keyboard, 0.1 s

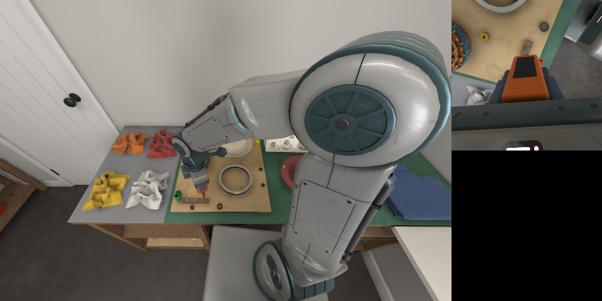R -93 537 295, 0 100 0, 40 0 -92, 42. Base. Camera 717, 0 77 64, 100 0 0

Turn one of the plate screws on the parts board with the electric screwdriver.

> x10
